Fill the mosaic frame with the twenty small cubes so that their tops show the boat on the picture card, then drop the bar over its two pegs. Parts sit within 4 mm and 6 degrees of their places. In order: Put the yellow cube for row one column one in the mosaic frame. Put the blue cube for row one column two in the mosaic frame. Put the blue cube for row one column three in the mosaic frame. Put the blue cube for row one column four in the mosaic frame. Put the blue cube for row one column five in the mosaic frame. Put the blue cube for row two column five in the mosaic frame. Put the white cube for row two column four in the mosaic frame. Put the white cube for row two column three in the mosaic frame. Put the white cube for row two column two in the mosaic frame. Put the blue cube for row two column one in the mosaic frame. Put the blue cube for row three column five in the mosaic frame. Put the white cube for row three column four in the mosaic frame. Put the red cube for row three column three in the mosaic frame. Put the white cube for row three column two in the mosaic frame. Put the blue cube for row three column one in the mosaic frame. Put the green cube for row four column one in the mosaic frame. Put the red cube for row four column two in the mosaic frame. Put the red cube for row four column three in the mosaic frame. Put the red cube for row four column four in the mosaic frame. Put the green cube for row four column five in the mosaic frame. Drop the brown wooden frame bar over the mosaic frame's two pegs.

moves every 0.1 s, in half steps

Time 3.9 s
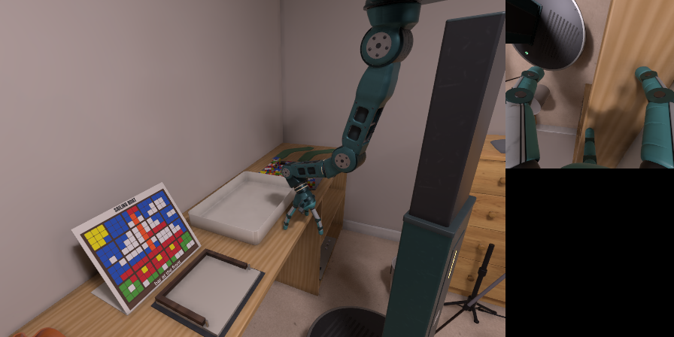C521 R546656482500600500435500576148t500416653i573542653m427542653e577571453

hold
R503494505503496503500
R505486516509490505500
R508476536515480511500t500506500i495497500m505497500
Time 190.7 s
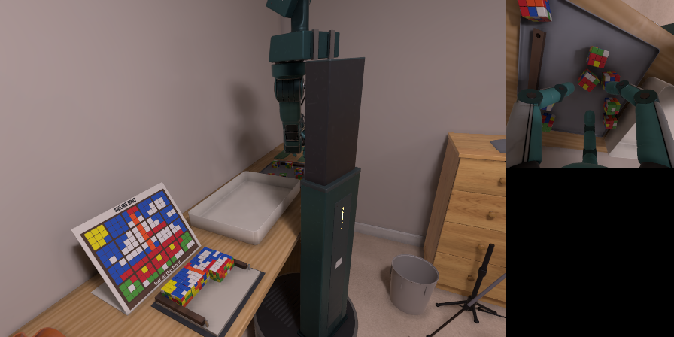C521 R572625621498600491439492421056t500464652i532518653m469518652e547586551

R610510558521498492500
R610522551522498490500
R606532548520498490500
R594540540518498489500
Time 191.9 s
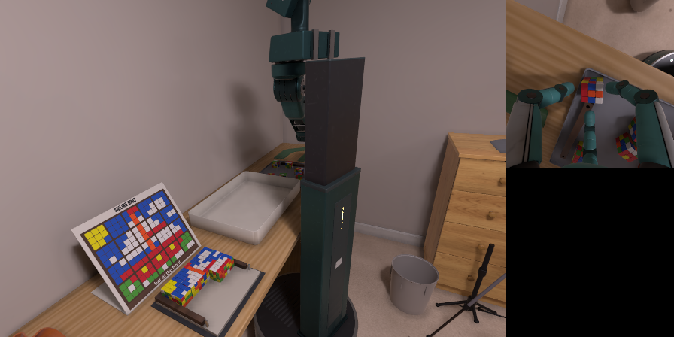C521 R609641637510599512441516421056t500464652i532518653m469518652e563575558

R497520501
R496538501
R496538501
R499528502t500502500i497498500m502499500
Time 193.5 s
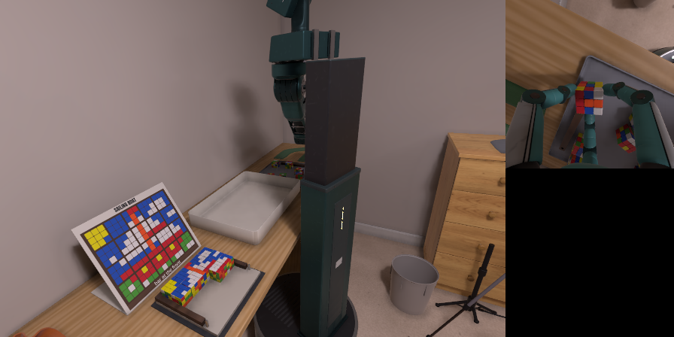C521 R600638638508599513443515419044t500468652i526515652m475514651e559579556

R382436509498486506500
R373444504498486506500
R371452497498486506500
R371470489496486505500
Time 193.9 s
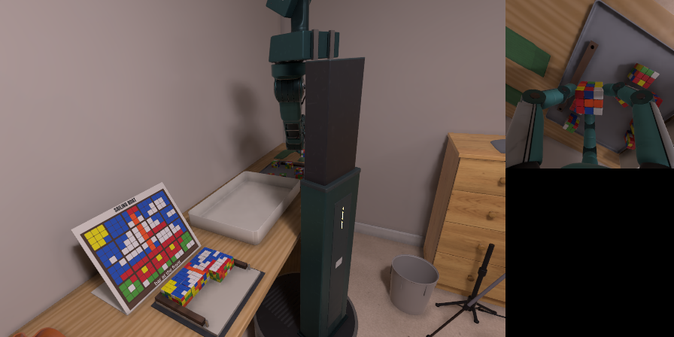C521 R574625639503599513451513414044t500468652i526515652m475514651e548584553

R371488482496486507500
R374498475496486507500
R377500470496484505500
R379498464496484505500
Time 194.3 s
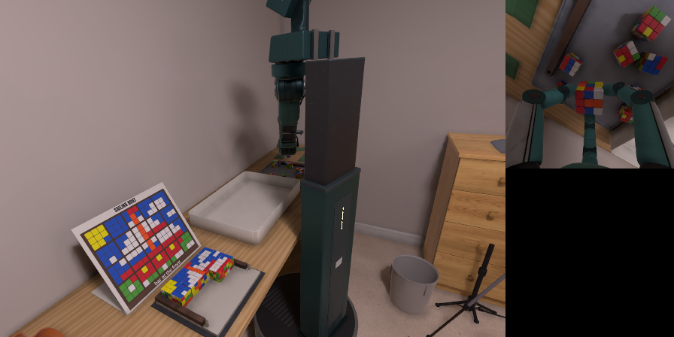C521 R546624633498599511461509408044t500468652i526515652m475514651e537589548

R380498456496484507500
R385498447496484507500
R388498442496484505500t500512496i485490494m512493496
R392500437494484505500i485490494
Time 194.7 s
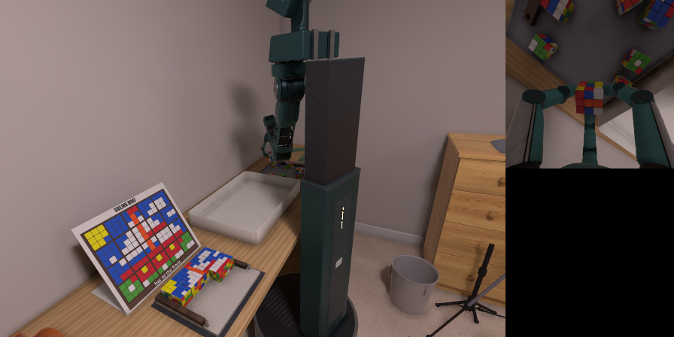C521 R520623622493599508472506404044t500468652i526515652m475514651e529592541

R394500429492484504500i485490494
R401498421492482504500i485490494
R407498416494482505500i485489494
R413498410494482505500i485489494
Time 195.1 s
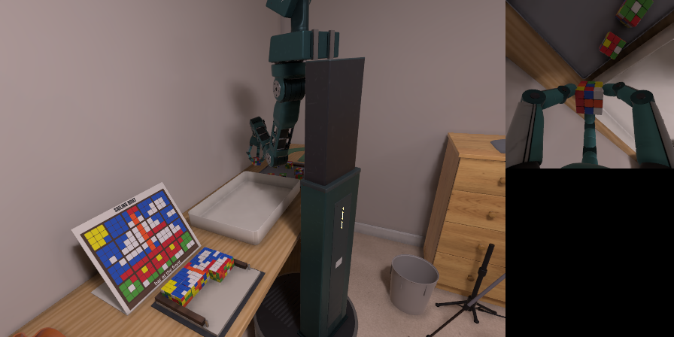C521 R498623605490599503485501401044t500468652i526515652m475514652e523596532

R419498403492482504500i485489494
R426500397491482501500i485489494
R433500393491482501500i485489494
R441498389491482501500i485489493m512492495
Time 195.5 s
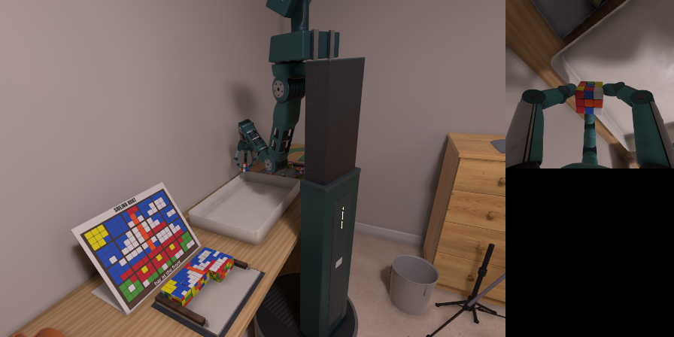C521 R483623586489599497497497400044t500468652i526515652m475514652e521598521

R450498386491482501500i485489493m512492495
R460500380494480500500i485489493m512492495
R470500375494480500500i485489494m512492495
R483498375492480498500i485489494m512492495
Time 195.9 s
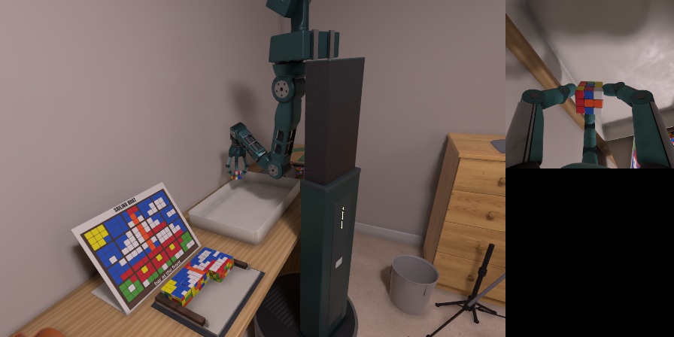C521 R472623556490599491513492401044t500468652i526515652m475514652e524600511

R494498374494480498500i485489493m512492495
R504500373496480499500i485489493m512492495
R514502375496482499500i485489493m512492495
R526502378500486500500i486489493m512492495
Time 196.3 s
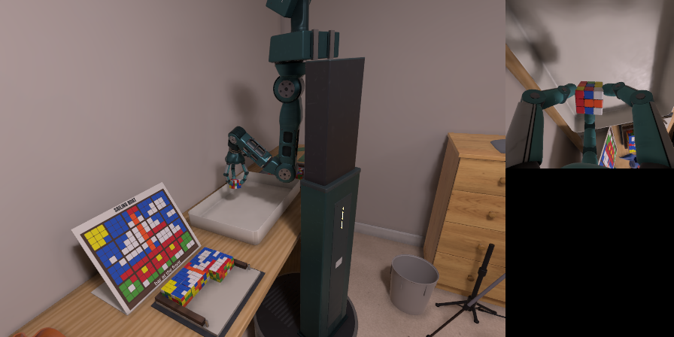C521 R472622529493599487527490404044t500468652i526515652m475514652e533601504

R530502386507494504500i486489493m512492495
R513502418515514517500i486489493m512492495
R490502459520534529500i486489493m512492495
R461500504521550534500i486489494m511492495
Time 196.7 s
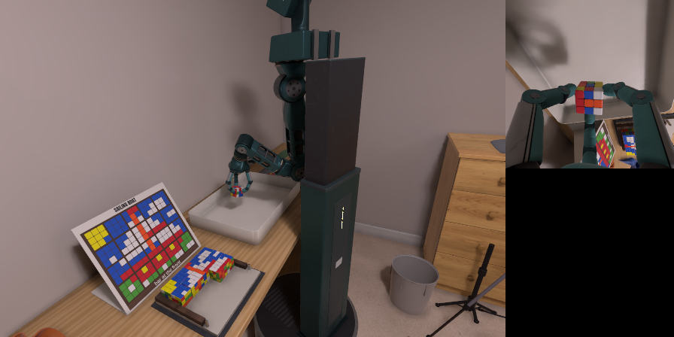C521 R475623511481598500518503402044t500468652i526515652m475514652e544601505

R439496540520560538500i486488494m511492495
R433494561517564539500i486488494m511492495
R435494574513566540500i486488493m511492495
R438492583510566541500i486488493m511492495
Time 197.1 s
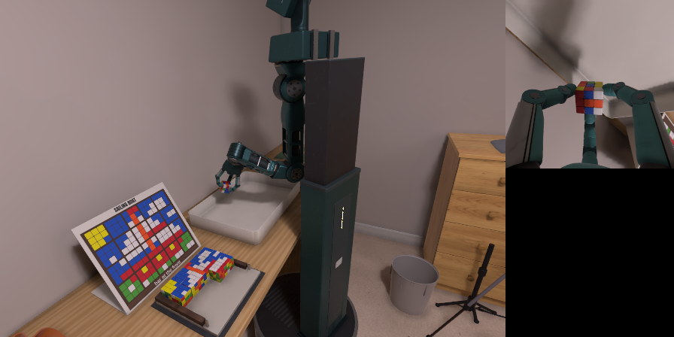C521 R461622524460588526469514406044t500468652i526515652m475514651e537601503

R443490587508564542500i486488493m511492495
R448492584501562544500i486488494m511492496
R451494577495558549500i486488494m511492496
R453494563488554553500i486488494m511492496
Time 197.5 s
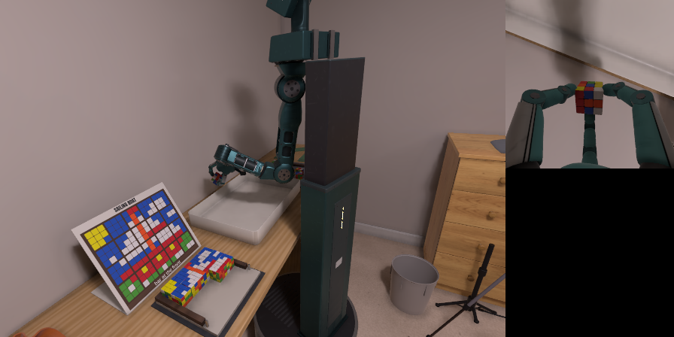C521 R449619543451572549427497432044t500468652i526515652m475514652e526601503

R456492545479548554500i486488494m511492495
R457492522470542556500i486488494m511492495
R456494499461532557500i486488494m511492495
R459494470450522553500i486488493m511492495
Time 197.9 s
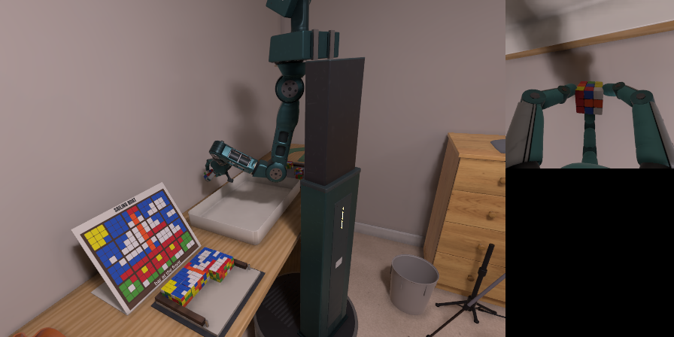C521 R439618548440561551420453463044t500468652i526515652m475514652e520600505

R461494446443514549500i486488493m511492495
R464496422437506541500i486488493m511492495
R470498402430500535500i486488493m511492495
R479500388427496525500i487488494m511492495
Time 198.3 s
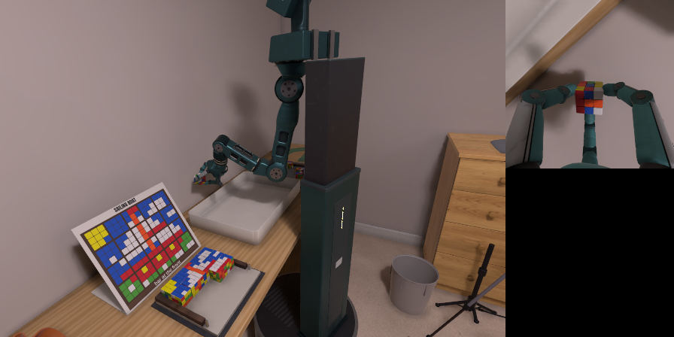C521 R430617532423558528439420499044t500468652i526515652m475514652e521600505

R485500380428490515500i487487494m511492495
R495500377431488506500i487487494m511492495
R506500376432486497500t500513495i487487493m511492495
R514502375434486490500i487487493m511492495
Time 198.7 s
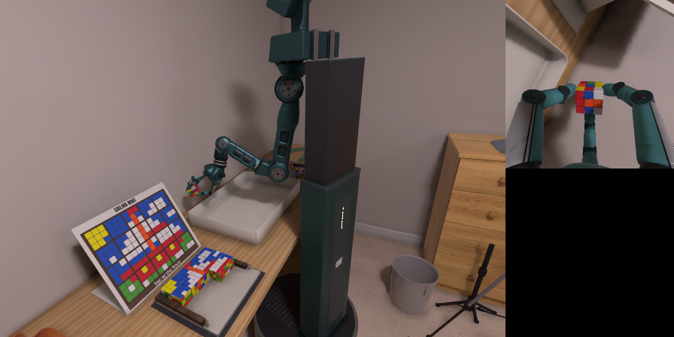C521 R428617505419559492443426537044t500468652i526515652m475514652e523600505

R521502374438486483500i487487493m511492495
R528504377443486474500i487487494m511492496
R532504386450486472500i487487494m511492496
R522502429470490482500i487487494m511492496
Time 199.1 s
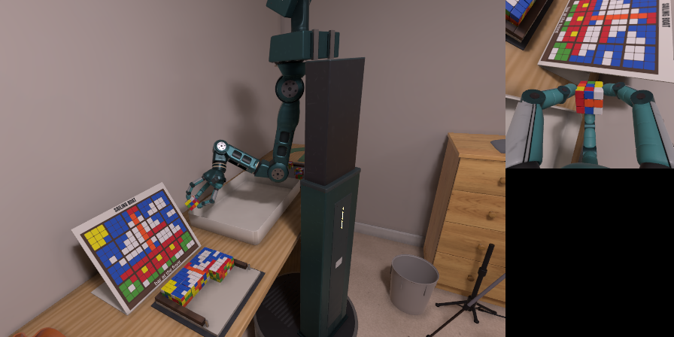C521 R434618478432561461429458557044t500469651i526515652m475514652e522600504

R508500475490496493500i486487494m511492495
Ri486487494m511492495
Ri486487494m511492495
R504502493497498497500i486487493m511492495
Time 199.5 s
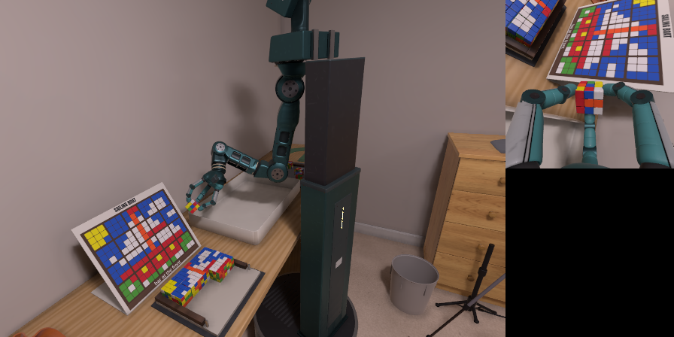C521 R435618474434562457427463557044t500469651i527515652m475514652e521600504

R520502450483496482500i486487493m511492495
R536504406472494464500i486487493m511492495
R546504387471494453500i486487493m511492495
R551504384477498447500i486487493m511492495
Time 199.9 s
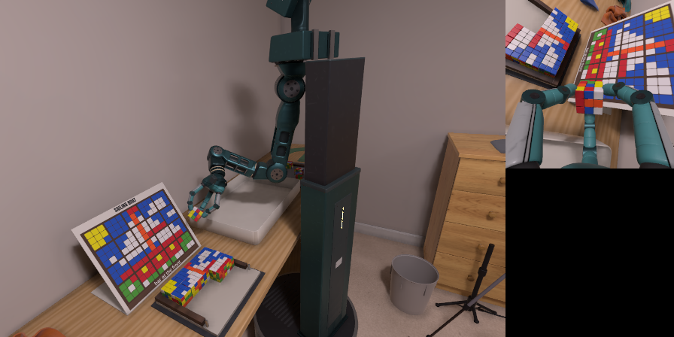C521 R441619461447566446421485559044t500469651i527515652m475514652e519600502

R553506385486502443500i486487493m511492495
R554508383498504441500i486487493m511492495
R548508381510508440500i486487493m511492495
R543514377522514442500i487487493m511492495
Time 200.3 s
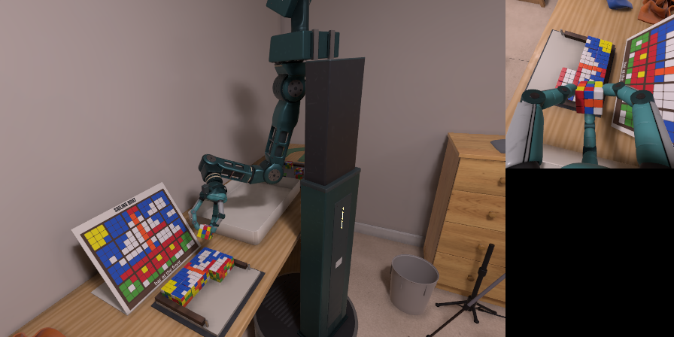C521 R453621435477579443424523561044t500469651i526515652m475514652e512598495

R535522375537520449500i487487493m511492495
R529530375547524456500i487487493m511492495
R522534390548522469500i487487493m510492495
R517536413540518481500i487487494m510492496
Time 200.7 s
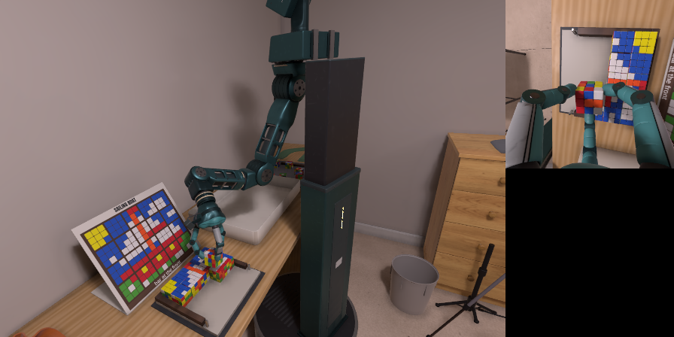C521 R461628407504596474447524581044t500469651i526515652m475514652e500589476

R511536447526512491500i487487494m510492496
R503532476514506496500i487487494m510492496
R500520494i487487494m511492496
Ri487487493m511492495
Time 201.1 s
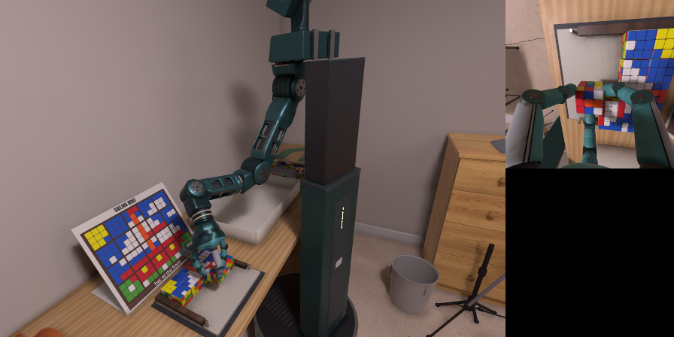C521 R463634400508599487453515587044t500469651i527515652m475514652e498584468

Ri487487493m511492495
Ri487487493m510492495
Ri487487494m510492496
Ri487487494m510492496
R499500502i487487494m510492496
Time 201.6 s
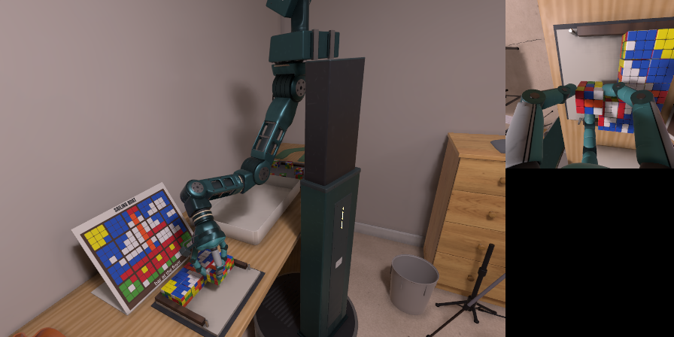C521 R463634400508599486452516587044t500469651i526515652m475514652e498584468

R499500502500502500500i487486494m510492496
Ri487486494m510492496
Ri487486494m510492496
R500502500i487486493m510492495
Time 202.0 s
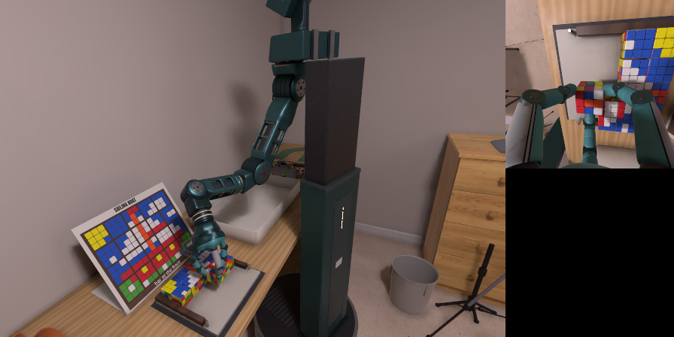C521 R463634400508599486453516587044t500469651i527515652m475514652e498584468

R500516500i487486493m510492495
R502532501500498500500i487486494m510492496
R503540503i487486494m510493496
R505540506i487486494m510493496
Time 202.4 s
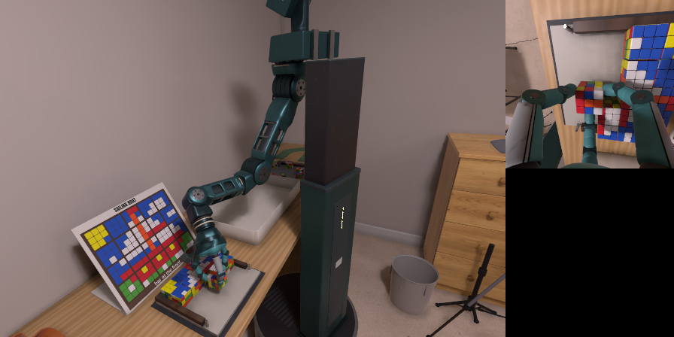C521 R463641400508599487452516587044t500469651i527515652m475514652e498585468

R504534508i487486494m510493496
R503528505t500510497i489490496m508494497
R501516503t500503499i496496499m503498499
R500508500t500499500i501500500m499500500
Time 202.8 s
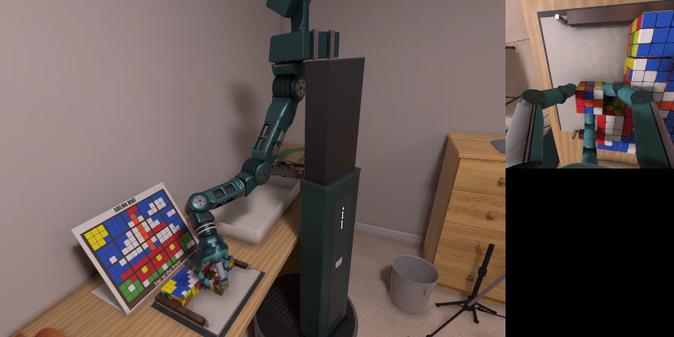C521 R463647401508599487453516587045t500468652i527516653m475515652e498585469

Rt500499500m499501500
R500496500t500499500i501501500m498501500
R500474500t500498500i502501500m498501500
R504454499
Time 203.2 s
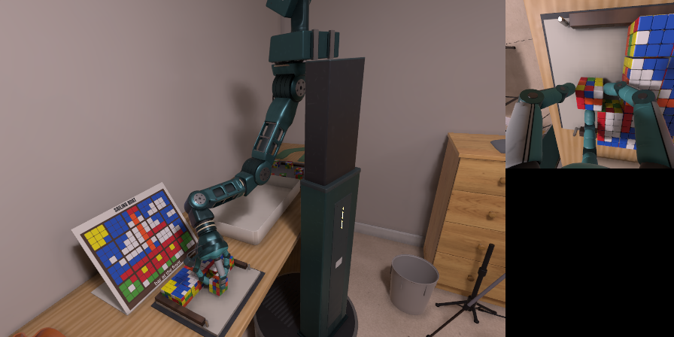C521 R463643401508599486453516587050t500465652i529517653m473516652e499585469

R528462492
R553484483i501501500m497502500
R565496479
R562500477i501501500
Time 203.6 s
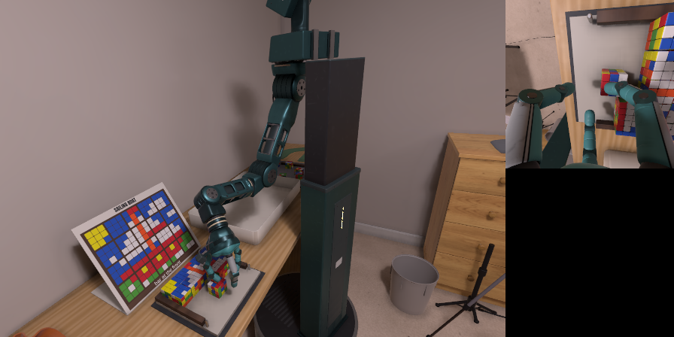C521 R474639397508599487452515587054t500465652i530518653m470517652e504588470

R549508484t500499501
R532516491
R514524496
R502528501
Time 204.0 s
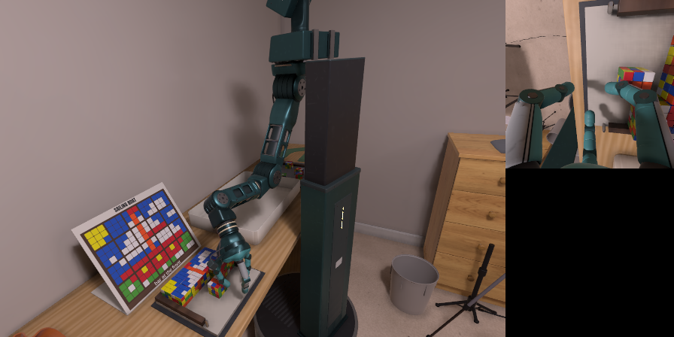C521 R480643395508599487453515587055t500464653i531518653m469518652e509590470

R487518508
R474506515
R471502520
R473500519
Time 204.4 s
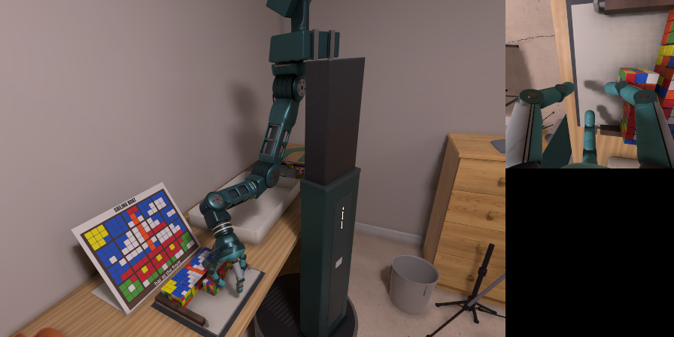C521 R475645399508599486452516587055t500464653i531518652m469518652e507590471

R476500516i501501500
R482500511
R490500505
R495502503
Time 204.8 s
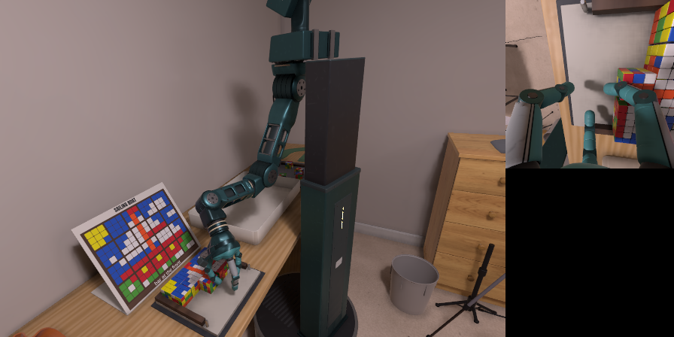C521 R472645400508599486452516586054t500464653i529517652m469518652e505589471

Ri504502501
hold
R499498502i505503501
R501480503
R502460507500502500500i506503501m499501500
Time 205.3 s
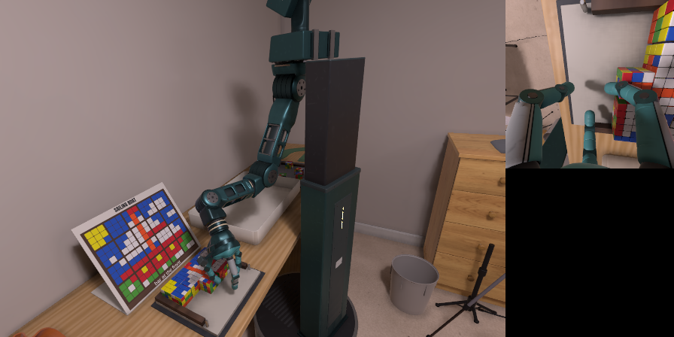C521 R472643401508599487452516587056t500464653i532518652m469518652e505590472

R503444530505506497500t500499500i502501501
R504438560509512497500i499500500
R510436589514518496500
R518438610517522493500
